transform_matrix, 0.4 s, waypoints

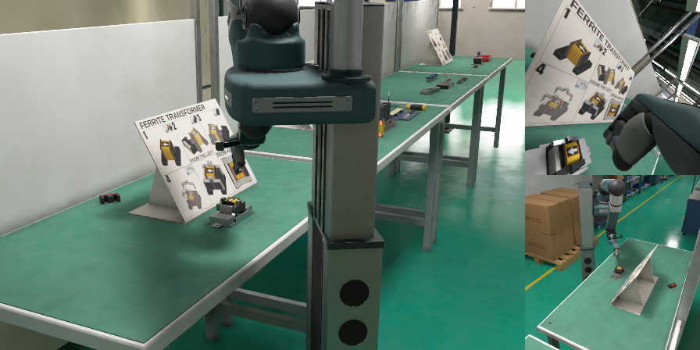R 113 -343 138, 2 -32 -95, 13 -94 32, 0, tips 21 44 80, 17 48 125, 6 44 74. Base. Camera 199 1345 608, -9 -96 -28, -100 9 0
matrix: 0.991 0.133 0.017 0.113 0.132 -0.938 -0.321 -0.343 -0.026 0.320 -0.947 0.138; gripper: 0.000; thumb: 0.021 0.044 0.080; index: 0.017 0.048 0.125; middle: 0.006 0.044 0.074
base: 0.000 0.000 0.000

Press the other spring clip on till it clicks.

matrix: 0.991 0.133 0.018 0.116 0.132 -0.941 -0.312 -0.363 -0.025 0.312 -0.950 0.173; middle: 0.006 0.043 0.075
